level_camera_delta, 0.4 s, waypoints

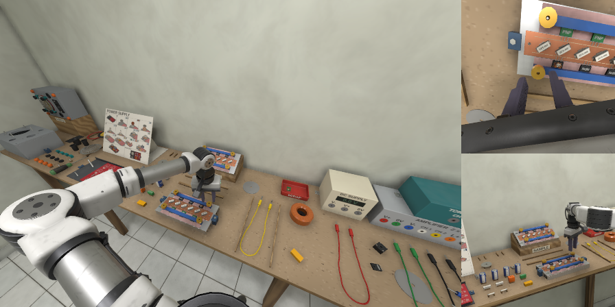R -96 552 423, -1 100 1, -100 -1 -1, 34. Base. Camera 638, 0 59 81, 100 0 0

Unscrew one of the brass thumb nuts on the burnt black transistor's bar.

R500528498 B500500500
